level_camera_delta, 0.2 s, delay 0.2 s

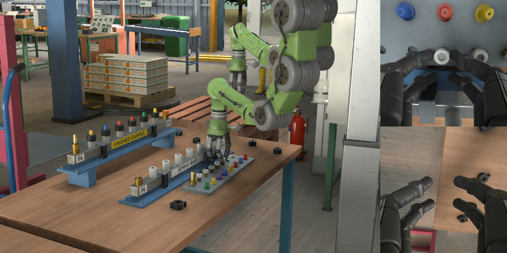R 209 429 2232, 0 100 0, -35 0 -94, 28, tips 18 -22 147, 18 21 147, -18 21 147, -18 -21 147. L 105 597 1811, 0 100 0, -47 0 -88, 19, tips 19 15 147, 18 -20 147, -18 -15 146, -18 15 146. Base. Camera 633, 0 26 97, 100 0 0

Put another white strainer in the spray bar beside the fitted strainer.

R500500500500500500501t500500500i500500500m500500500r500500500 L500500500500500500484t500496498i500507498m500507498r500493498 B500500500
